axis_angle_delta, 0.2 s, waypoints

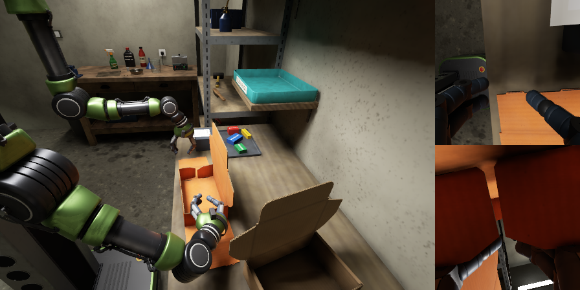R 519 -93 73, -6 98 -20, -99 -4 10, 14, tips 0 -16 145, 12 15 146, -12 16 147. L 455 255 44, -14 4 -99, 98 -17 -14, 44, tips 0 31 145, 12 -30 147, -12 -30 147. Base. Camera 470 -558 599, 16 82 -55, 98 -18 1

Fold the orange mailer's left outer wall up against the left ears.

right position: -0.5 0.4 -0.9; rotation: 0.96 0.15 0.22 2.1; gripper: 1.4; thumb: 0.0 -0.2 0.1; index: 0.0 -0.5 -0.1; middle: 0.0 0.1 0.0
left position: 0.1 0.1 -2.4; rotation: 0.56 0.20 0.80 0.9; gripper: 4.4; thumb: 0.0 0.0 0.0; index: 0.0 0.0 0.0; middle: 0.0 0.0 0.0
base: 0.0 0.0 0.0
